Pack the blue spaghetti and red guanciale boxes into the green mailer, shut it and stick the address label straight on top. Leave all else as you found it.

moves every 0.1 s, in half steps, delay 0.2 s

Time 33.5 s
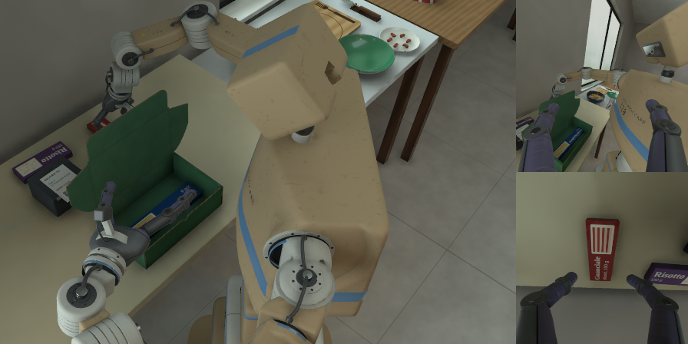C549 R416807562471593524436500423074t500454646i500545647e483721561 L470697406526507596594477476126t500575646i500426647e503707304

R493564511
R496554508
R497538505
R500518503
R502504499
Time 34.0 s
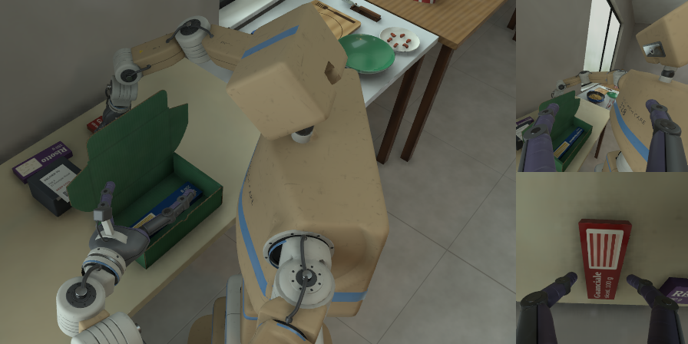C549 R414824565472593524436500423074t500454646i500545647e480729555 L470697407526507596594477476126t500575646i500426647e503707304

hold
Rt500505500i500495500
R503496500
Rt500505500
Rt500505500i500495500
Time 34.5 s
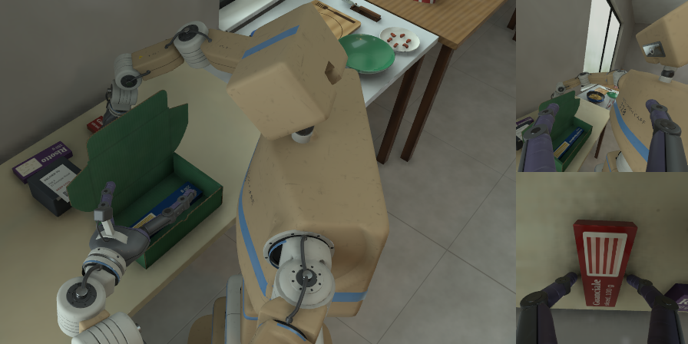C549 R413825565471593524436500423070t500457646i500543647e480730555 L470697406526507596594477476126t500575646i500426647e503707304

Rt500505500i500495500
Rt500505500i500495500
Rt500505500i500495500
Rt500505500i500495500
Rt500503499i500496499
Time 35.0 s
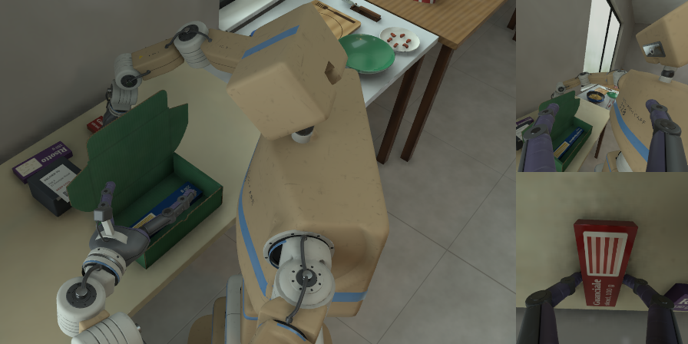C549 R413825565471593524436500423056t500464646i500537647e480730555 L470697406526507596594477476126t500575646i500426647e503707304

Rt500506499i500489498
Rt500511497i500483496
Ri500483497
Rt500513497i500482496
Rt500512498
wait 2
R502470499
R504444499500494500500
R512438499498468501500
R520440497498444501500
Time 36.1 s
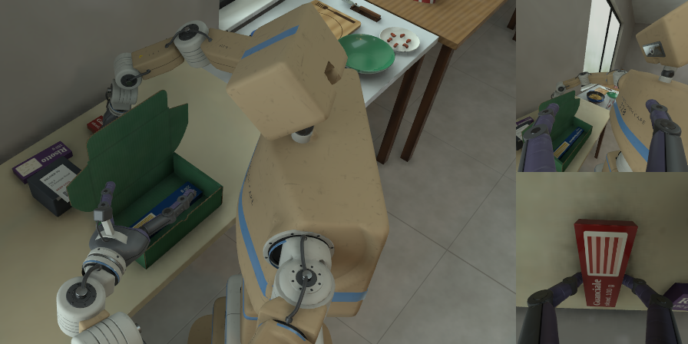C549 R414820565471593524437500422052t500466646i500535646e481727557 L470697406526507596594477476126t500575646i500426647e503707304

R525450496500442500500
R523462494500452500500
R515480493500474500500
R506490498500492500500
hold
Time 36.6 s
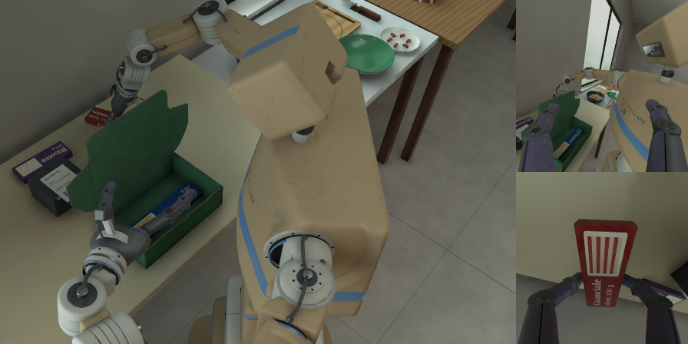C549 R418809563463593510475500403052t500466646i500535646e492720568 L470697407526507596594477476126t500575646i500426647e503707304

hold
hold
B500500494
B500501483
B499502471
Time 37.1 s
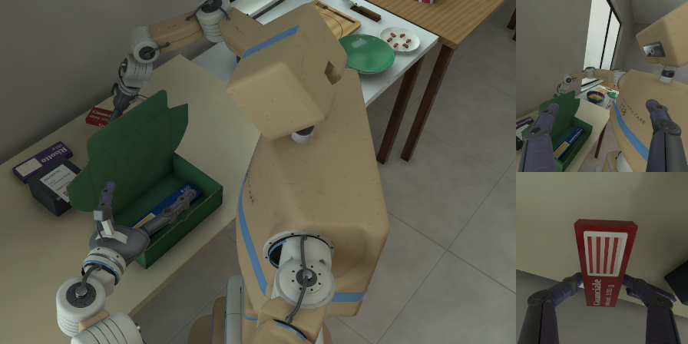C549 R419809564464593510474500403052t500466646i500535646e493719569 L470697407527507596594477475126t500575646i500426647e502707304

B499503460
B499504450
B499505441
B499505435
B499505428
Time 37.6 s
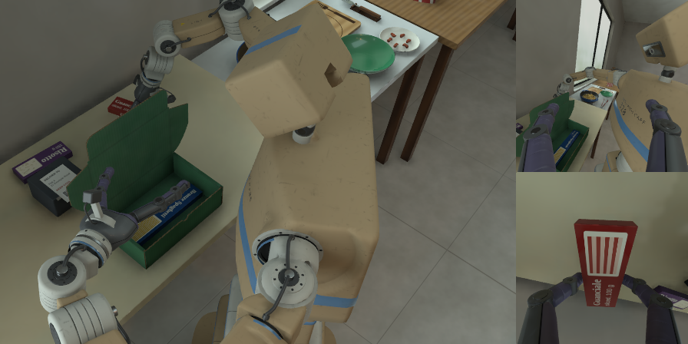C549 R442809581466593516459500409052t500466646i500535646e515719573 L466697417542507590589477460126t500575646i500426647e481707310

B499505426
B499505423
B499505423
B499505428
B499505431
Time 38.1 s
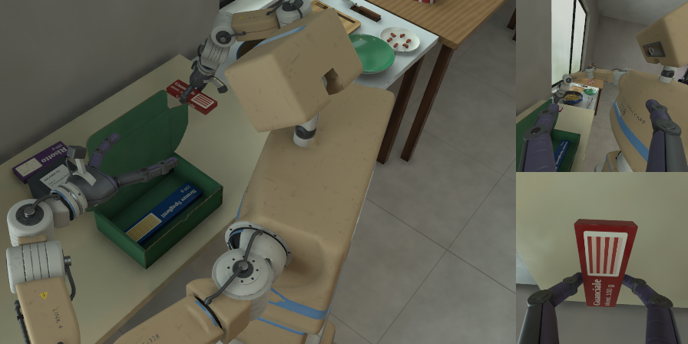C549 R481809599471593524437500422052t500466646i500535646e554719572 L464697434564507577576477439126t500575646i500426647e448707329

R500496497 B499505438
B499504446
B499503456
B499502466
B500501479
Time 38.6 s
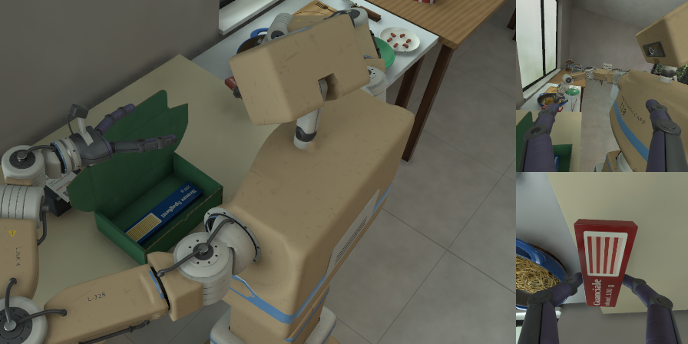C549 R520809605477593530421500439052t500466646i500535646e584719563 L465697450580507560559477423126t500575646i500426647e426707350

B500501491
hold
hold
hold
hold
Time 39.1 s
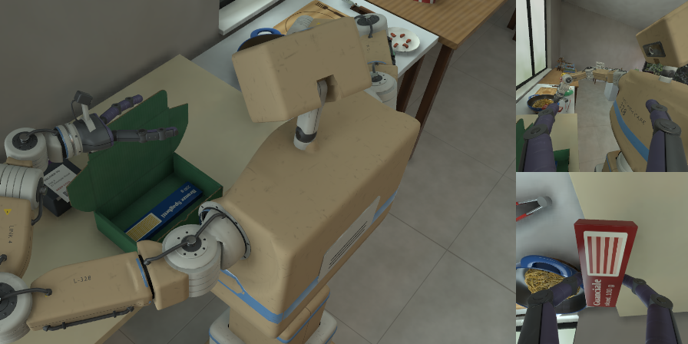C549 R530809606479593531417500444052t500466646i500535646e589719561 L466697453583507555555477420126t500575646i500426647e423707354

R489492476500492500500
R476490450500480500500
R465486423500466500500
R454482403500454500500
R450480392498442501500
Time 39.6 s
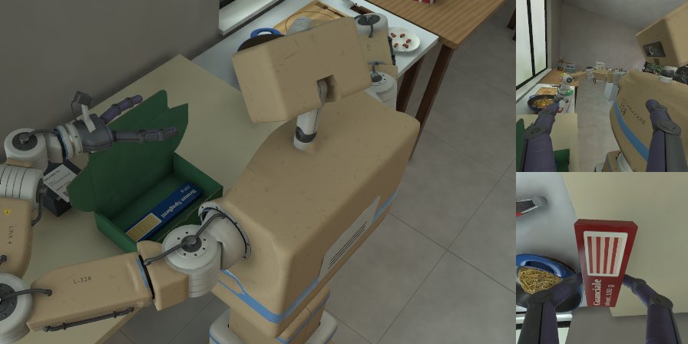C549 R525807596475593528427500432052t500466646i500535646e590719561 L466697453583507555555477420126t500575646i500426647e423707354

R453480389498436501500
R455478388500432500500
R453478389500430500500e471488505
R452478390497430500500
R450478392497432500500
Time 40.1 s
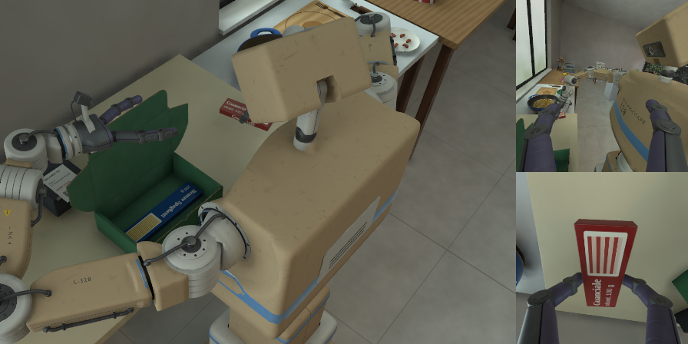C549 R513803568464593511472501404052t500466646i500535646e588717561 L466697453583507555555477420126t500575646i500426647e423707354

R446480392498436501500
R439482390500440500500
R434486394500446500500
R431488396500452500500
R429492400500456500500e393496475
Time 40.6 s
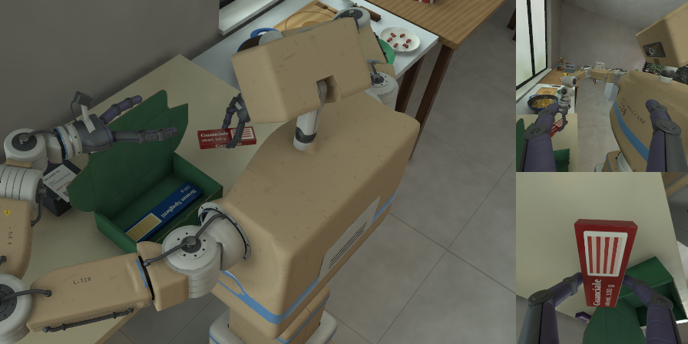C549 R497799538464593488532500405052t500466646i500535646e569717561 L466697453583507555555477420126t500575646i500426647e423707354

R425494401498460501500
R424496404498464501500
R423498403500466500500
R421502407500470500500
R425504414501476502500
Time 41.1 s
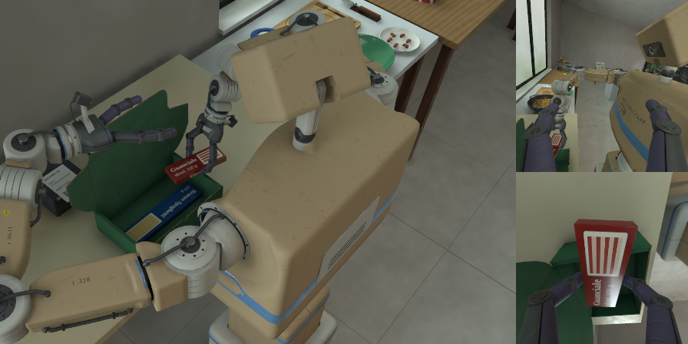C549 R475798508473593474568500427052t500466646i500535646e540717550 L466697453583507555555477420126t500575646i500426647e423707354

R440508433500484503500
R458508454500492503500
R481504476
R498498494
hold
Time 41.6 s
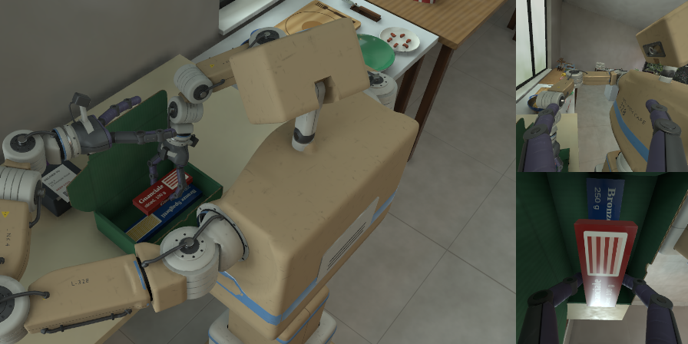C549 R460800492477593471578500437052t500466646i500535646e524719535 L465697453583507555555477420126t500575646i500426647e423707354

hold
hold
hold
R504498502
R505498503
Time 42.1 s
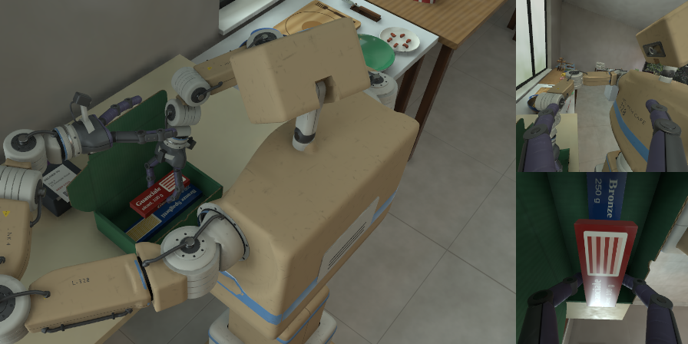C549 R460800492476593471577500436052t500466646i500535646e524719535 L465697453583507555555477420126t500575646i500426647e423707354

hold
hold
hold
R503512500499498498500
R502532499499498496500
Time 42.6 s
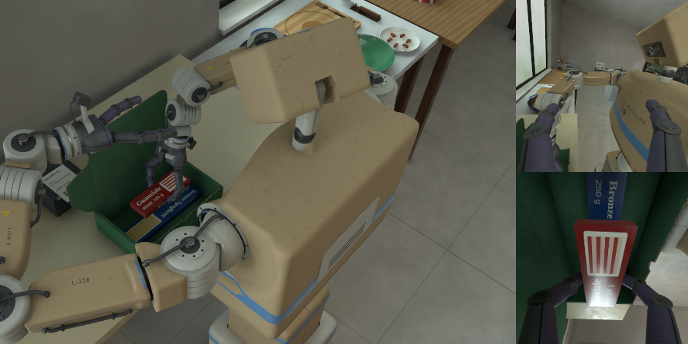C549 R460801492476593471577500436052t500466646i500535646e524719535 L465697453583507555555477420126t500575646i500426647e423707354

R503546498
R504554499
R504550502
R504544502
R503530500
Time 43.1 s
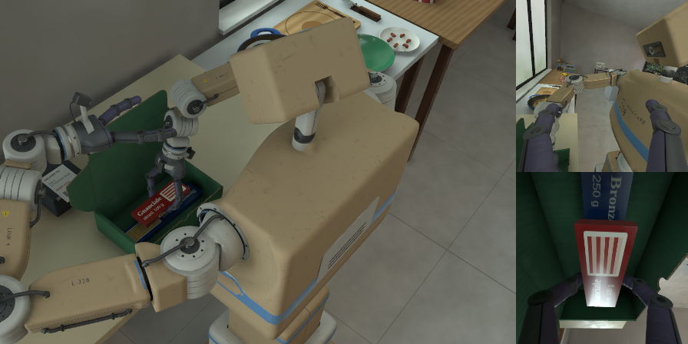C549 R460815492478593470578498437052t500466646i500535646e523726531 L465697453583507555555477420126t500575646i500426647e423707354

R504520499
R504508499
Rt500509498i500487498
Rt500503500i500495500
Rt500499500i500501500
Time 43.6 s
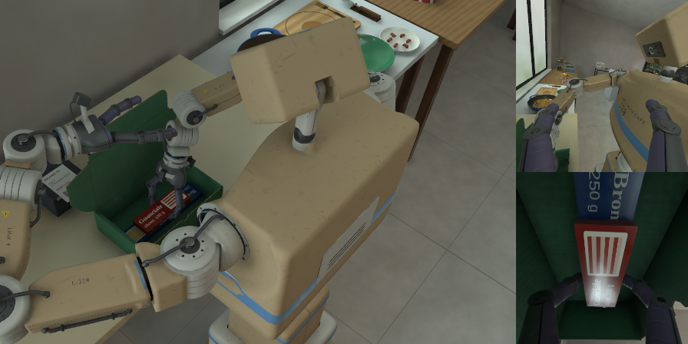C549 R460819492478593470578498437052t500466646i500535646e522730529 L465697453583507555555477420126t500575646i500426647e423707354

Rt500497500i500503500
Rt500495500i500505500
Rt500490500i500509500
Rt500492500i500506500
hold
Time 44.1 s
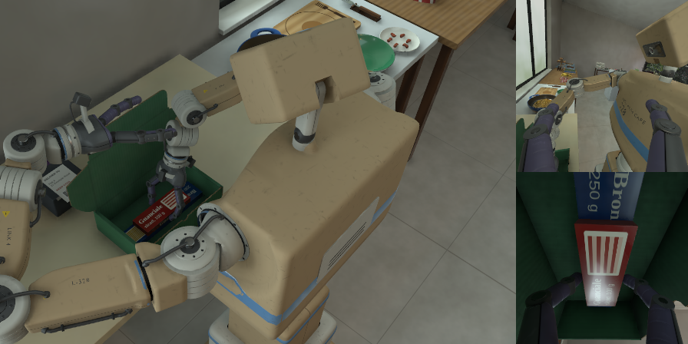C549 R460819492478593471578498437064t500460646i500541647e523729529 L465697453583507555555477420126t500575646i500426647e423707354

R503498500t500499500
hold
hold
R504474499t500495500i500505500 L493502498484498492500t500495500i500506500
R506450501499502498500 L481508492466494483500t500488500i500512500
R507434502498508497500e501458517 L471510489452492474500t500488500i500512500
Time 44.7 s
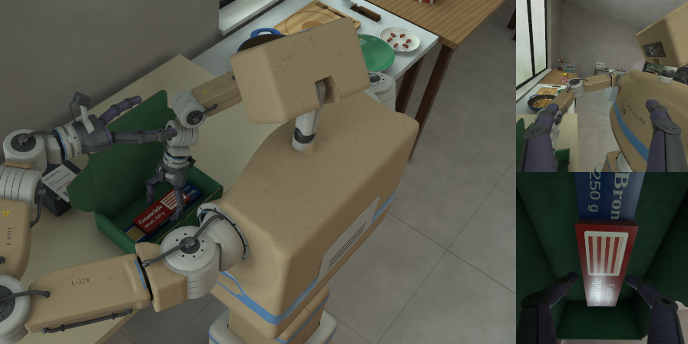C549 R460816492478593471578498437077t500453646i500546647e523728530 L464698452583508556555468423125t500571646i500430647e423707354

R511424504495516494500t500498500 L467512488442490469500t500490500i500511500
R524410511490532485500i500501500 L469514486436486467500t500493500i500511500
R536404517486548476500 L473512488438486467500t500495500i500511500
R543398525485558468500 L477508487437484466500t500495500i500504500
R542400528486560466500e515434519 L479508489436482467500t500494500i500504500
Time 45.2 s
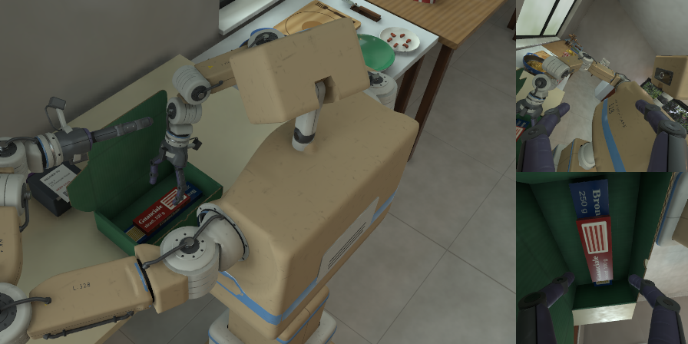C549 R465796494481593470559487421082t500450646i500549647e526717538 L455702449580513559546423456095t500557646i500446647e424707351

R541402529486560466500e516416518 L483508488438482470500t500501500i500504500
R539402530486560466500e520408510 L486506488438480470500t500494501i500518500
R536398536486558466500e525406506 L487504490438476473500t500498500i500501500
R532394541485560468500e527416502 L487504490436474474500i500499500
R526394549483562472500e537426504 L490504490437474476500t500499499i500492499
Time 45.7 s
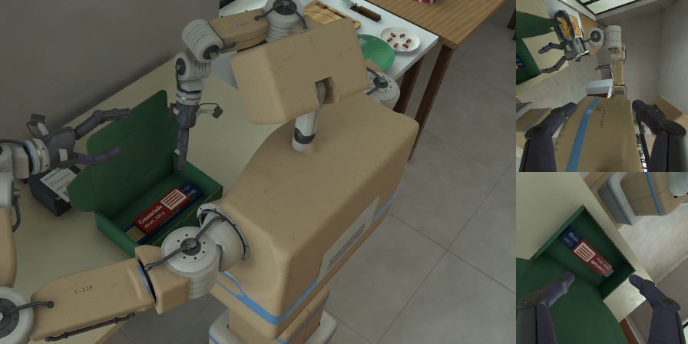C549 R475766504492593465494464407082t500450646i500549647e533695543 L449705446573528562517404522078t500551647i500456647e425704349

R519398556478562479500e546438510 L491506492437472476500
R508410565471560492500e558468525 L491504492439470477500
R499432570467556506500 L491504492438468480500i500499500
R487464574461550515500 L492504493440464481500
R477494574458544521500 L492504493441462483500
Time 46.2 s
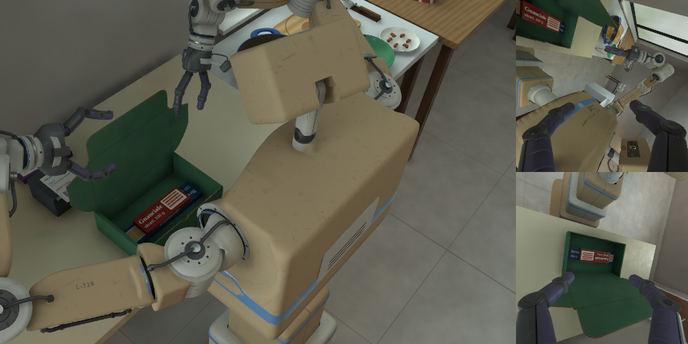C549 R476743521475583449445445437082t500450646i500549647e549684550 L444707443564548560482433572083t500550646i500450646e425697352

R466522573458542521500 L489506493442460482500e500458523
R462540568460536514500 L489508493442456482500e506450518
R470538549472524507500 L489510493445454482500e511450514
R481526528486514501500 L489510493450452481500e513454513
R492512509494508499500 L489512493454450480500e512460509
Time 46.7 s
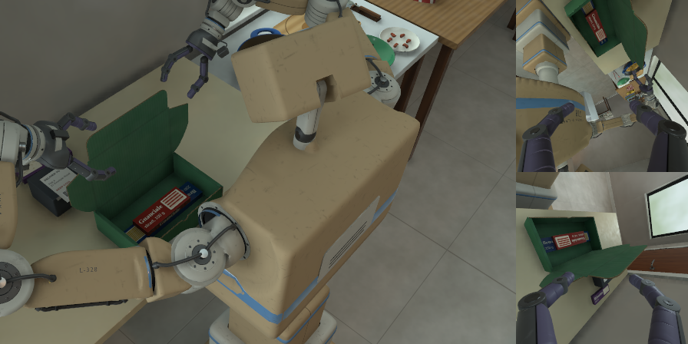C549 R467749538450559437438424478082t500450646i500549647e557702558 L440711441551567553441483579083t500550646i500450646e426686356

L488514494455448479500e512464509
L489518499460446475500e507476509
L487520503462442471500e502490509
L485524507467444468500e498500507
L485528510472444464500
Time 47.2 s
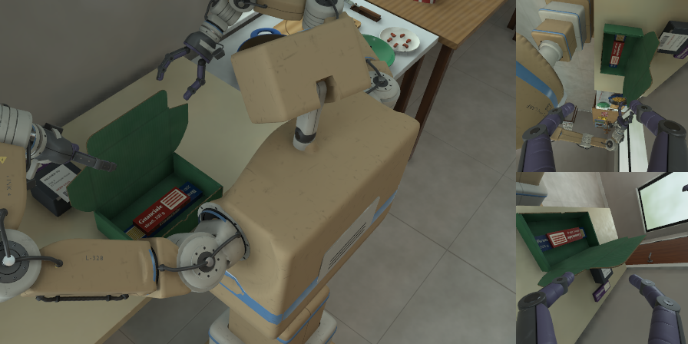C549 R466751538448559438438424480082t500450646i500549647e556704558 L436716441543576549413522543083t500550646i500450646e429679356

L484532515475444461500
L482536522477446457500
L481540530480448455500
L478546540482448451500
L474550551480450449500
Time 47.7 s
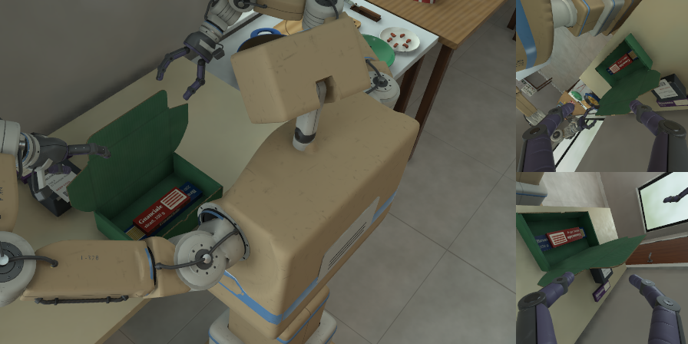C549 R466751538448559438438424480082t500450646i500549647e556704558 L430727448547569555424563484083t500550646i500450646e425686358

L471556561479452448500
L467562574476454450500
L465566581474458454500
L466562583477462462500
L469552573479468470500
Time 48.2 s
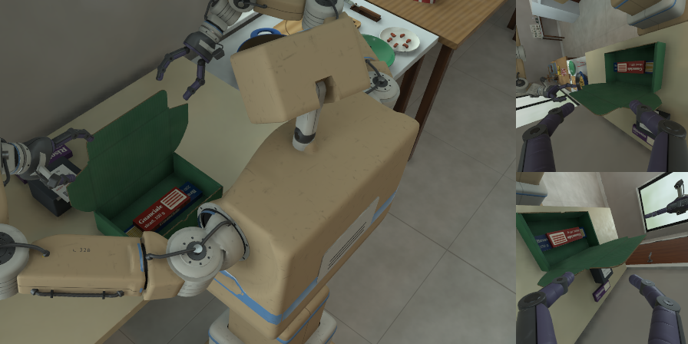C549 R466751538448559438438424480082t500450646i500549647e556704558 L421744467552559561475579445083t500550646i500450646e419698373

L480534549485478484500
L491516527492488493500
L499502511
L501500502500498500500
hold
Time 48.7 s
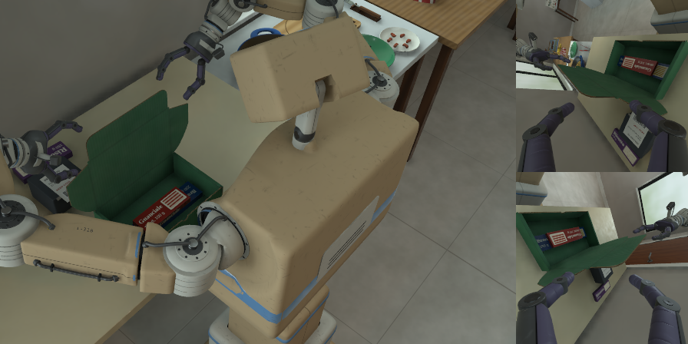C549 R466751538448559438438424480082t500450646i500549647e556704558 L416751477551559563492576435083t500550646i500450646e419702387

hold
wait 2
R502496496 L506494498
R503496495 L508494497
R503498495
hold
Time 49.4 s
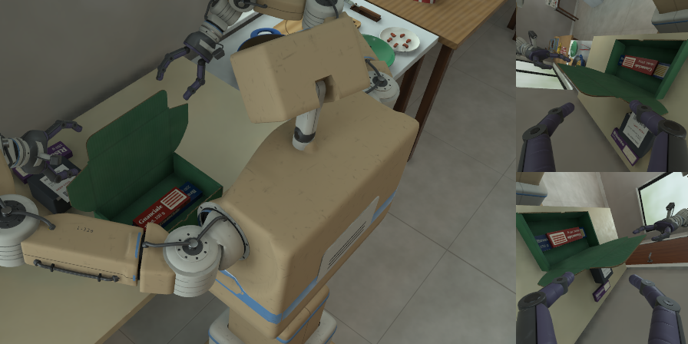C549 R466750538448559438438424480082t500450646i500549647e556704558 L416750477551559563493576435083t500550646i500450646e418702387

hold
R492510483 L514512512
R480524468 L525528526
R472532461500500503500 L533534535
R472534458502498503500 L534534534501502502500
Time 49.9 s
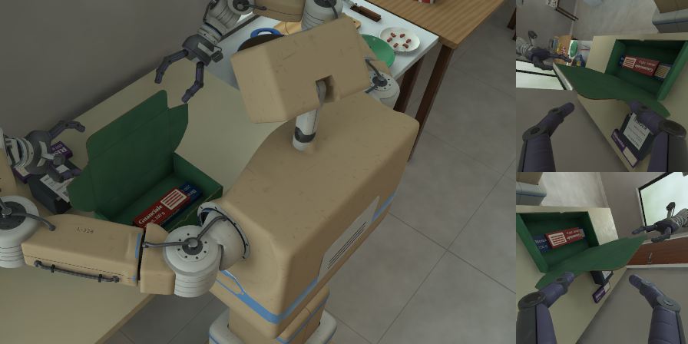C549 R464753535449559438438424480082t500450646i500549647e555706557 L419754480551559563493576435083t500550646i500450646e418705388

R484524464513490510500 L535522521507512515500
R500512467526480517500 L532510505512520529500
R515504470533478522500 L533502490518522539500
R525500470537480527500 L535500480521520542500
R529500469539484527500 L535500477520518545500e495490455
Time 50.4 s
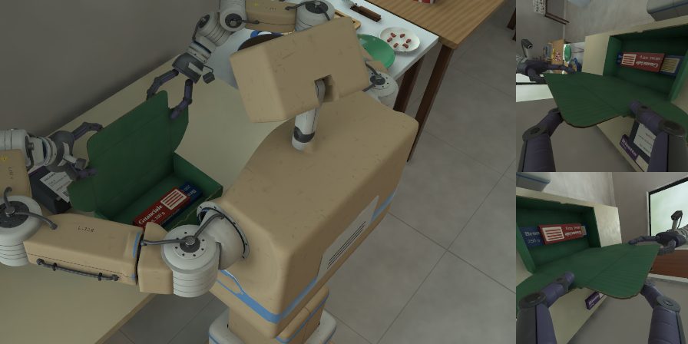C549 R460760526449563441451423460082t500450646i500549647e554709557 L427760484547563562470577444083t500550646i500450646e418708388

R529504469542484528500 L535504477519516546500
R525506473546484522500i500501500 L532508482512516547500
R519508475548484516500t500502500 L529510488506516549500
R511512479549484507500 L523512494497516551500
R508514481551488500500t500503500 L520514497490512551500
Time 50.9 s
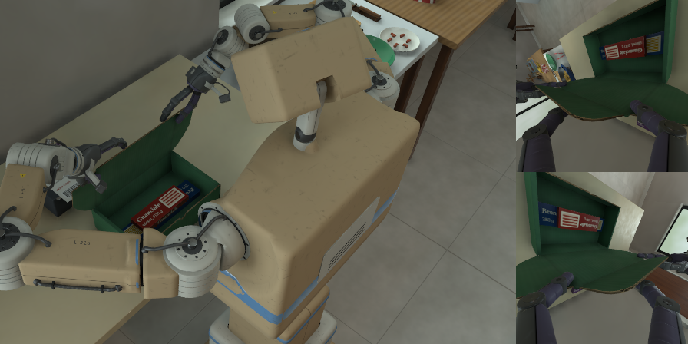C549 R467762519441571460475438426084t500448646i500549647e562707560 L435762479527571565432562460084t500551646i500451646e418705378

R504516486553494494500 L516516498484506551500
R503516490551500488500 L509516498480500549500t500499500
R504512502542512482500 L498512494475488540500t500499500i500501501
R507504512535520477500 L488504491471480531500e528446587
R511490527532514470500t500499500i500498500 L476490486464488526500t500501500
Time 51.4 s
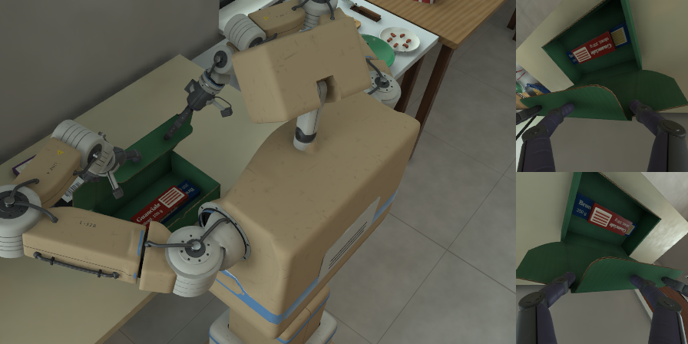C549 R468766517448585494475477406083t500452646i500552647e547697553 L437766478495585552413522456085t500549646i500448646e420696393

R513480536531500465500i500496500e447434442 L466480483460500524500i500505501
R508480537523480474500t500498500e477442462 L466482486468522518500i500506501
R502486534513460484500t500499500i500495500 L468488492482540509500i500507501
R498492530507450492500i500496500 L469494496491550505500i500507500
R495498527502450496500 L473500498496550501500i500507500
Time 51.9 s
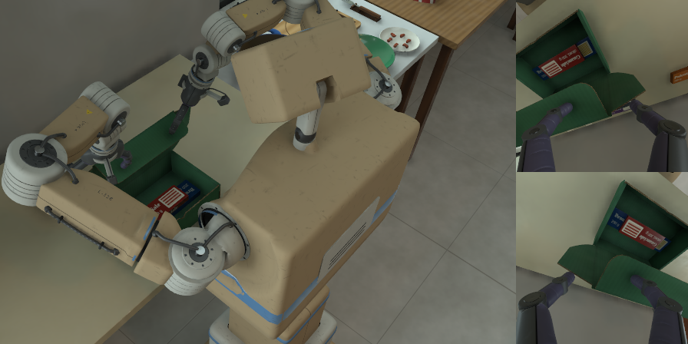C549 R470764526467594511483505402084t500450646i500551646e539684544 L428763475483594530407495463086t500550646i500448647e426685404

R495508519487464503500 L480508500506536488500
R496516511472480507500 L487518503515520473500i500505500
R497522502466500509500i500497501 L495524504515500468500
R499524496466518509500 L504524502515482470500
R503516488484534502500 L513518500506466485500
